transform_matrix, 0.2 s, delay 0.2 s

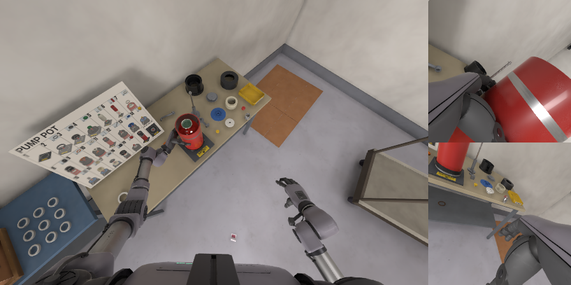R 230 -339 173, 0 0 -100, 99 15 0, 96, tips 15 -12 123, 26 105 124, 5 106 125, -16 106 122, -40 102 103. L 549 164 160, 26 -97 -1, -97 -26 -1, 96, tips 16 20 119, 27 -114 119, 5 -114 120, -17 -113 119, -40 -105 101. Base. Camera 215 1 924, 35 1 -94, 2 -100 0
right matrix: -0.153 0.988 0.002 0.230 0.988 0.153 0.001 -0.339 0.001 0.002 -1.000 0.173; gripper: 0.096; thumb: 0.015 -0.012 0.123; index: 0.026 0.105 0.124; middle: 0.005 0.106 0.125; ring: -0.016 0.106 0.122; little: -0.040 0.102 0.103
left matrix: -0.011 -0.966 0.258 0.549 -0.008 -0.258 -0.966 0.164 1.000 -0.012 -0.005 0.160; gripper: 0.096; thumb: 0.016 0.020 0.119; index: 0.027 -0.114 0.119; middle: 0.005 -0.114 0.120; ring: -0.017 -0.113 0.119; little: -0.040 -0.105 0.101
base: 0.000 0.000 0.000

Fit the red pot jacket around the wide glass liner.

right matrix: -0.153 0.988 0.001 0.230 0.988 0.153 0.001 -0.340 0.001 0.002 -1.000 0.173
left matrix: -0.006 -0.966 0.258 0.549 -0.010 -0.258 -0.966 0.164 1.000 -0.008 -0.008 0.161; thumb: 0.014 -0.003 0.125; index: 0.031 -0.106 0.122; middle: 0.006 -0.109 0.120; ring: -0.018 -0.103 0.122; little: -0.045 -0.102 0.102
